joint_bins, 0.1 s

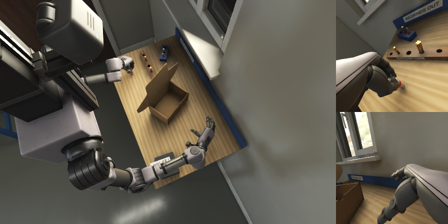R joints 6 9 89 74 -51 -23, 532 -129 919, 12 79 -60, 93 13 35, 96, tips 15 -12 123, 26 105 124, 5 106 125, -16 106 122, -40 102 103. L joints -31 20 115 -16 -63 64, 298 423 865, 0 1 -100, -70 -71 0, 11, tips 15 -33 124, 22 -60 125, 5 -59 124, -11 -40 60, -27 -38 55. Torso joints 564. Base. Camera 257 -384 2026, 12 34 -93, 91 -41 -3

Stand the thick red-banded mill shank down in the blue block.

128 128 128 128 128 128 255 128 128 128 128 128 128 128 128 128 128 128 128 128 128 128 128 128 128 128 128 128 0 128 128 128 128 128 128 128 128 128 128 128 127 128 128 128 128 128 128 128
